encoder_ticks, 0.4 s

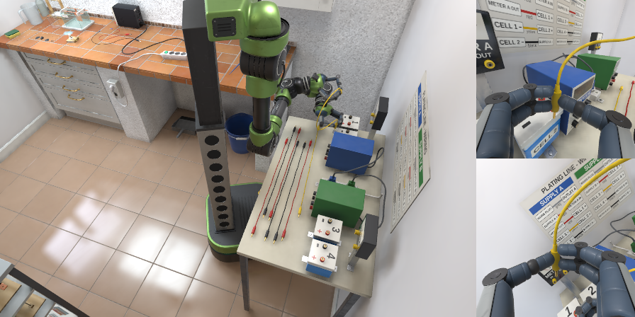R joints -60 -5 105 -107 -64 -156, 462 -22 341, 75 -66 0, -56 -63 -53, 3, tips 0 -10 128, 12 11 130, -12 10 130. L joints -5 4 75 79 -105 -13, 473 -43 153, 32 -94 -11, -95 -31 -8, 5, tips 0 12 127, 12 -11 129, -12 -11 129. Torso joints 776. Base. Camera -62 -1065 1180, 4 65 -76, 99 -10 -4
1365,1989,3246,827,1317,272,3,0,-10,128,12,11,130,-12,10,130,1994,2089,2905,2944,853,1900,5,0,12,127,12,-11,129,-12,-11,129,776,0,0,2048

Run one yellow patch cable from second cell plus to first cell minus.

1498,2070,3130,926,1604,190,0,0,3,120,12,-3,121,-12,-3,122,1966,2158,2795,2998,877,1868,0,0,-1,119,12,1,123,-12,1,123,776,0,0,2048
